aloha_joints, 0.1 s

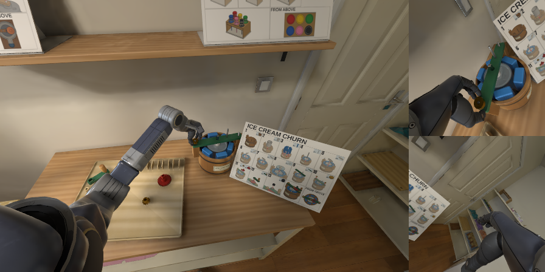R joints 105 84 -58 139 58 -85 43, 357 -402 1279, 26 -33 -91, 89 -29 36, 96, tips 15 -12 123, 21 106 124, 4 106 125, -13 107 122, -28 104 102. L joints 36 50 -52 77 38 -71 3, 620 214 1049, 0 0 -100, -97 25 0, 33, tips 14 -23 125, 24 -71 126, 7 -70 125, -10 -40 66, -22 -39 60. Torso joints 732. Base. Camera 112 22 1598, 69 20 -69, 28 -96 0
[0.636, 0.869, -0.910, 1.339, 0.655, -1.239, 0.057, 0.34, 0.014, -0.023, 0.125, 0.024, -0.071, 0.126, 0.007, -0.070, 0.125, -0.010, -0.040, 0.066, -0.022, -0.039, 0.060, 1.837, 1.461, -1.019, 2.427, 1.009, -1.485, 0.743, 1.00, 0.015, -0.012, 0.123, 0.021, 0.106, 0.124, 0.004, 0.106, 0.125, -0.013, 0.107, 0.122, -0.028, 0.104, 0.102, 0.732, 0.000, 0.000, 0.000]

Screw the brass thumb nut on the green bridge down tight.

[0.527, 0.838, -0.902, 1.385, 0.294, -1.380, 0.604, 0.34, 0.014, -0.023, 0.125, 0.024, -0.071, 0.126, 0.007, -0.070, 0.125, -0.010, -0.040, 0.066, -0.022, -0.040, 0.060, 1.837, 1.461, -1.020, 2.426, 1.008, -1.484, 0.743, 1.00, 0.015, -0.012, 0.123, 0.021, 0.106, 0.124, 0.004, 0.106, 0.125, -0.013, 0.107, 0.122, -0.028, 0.104, 0.102, 0.732, 0.000, 0.000, 0.000]
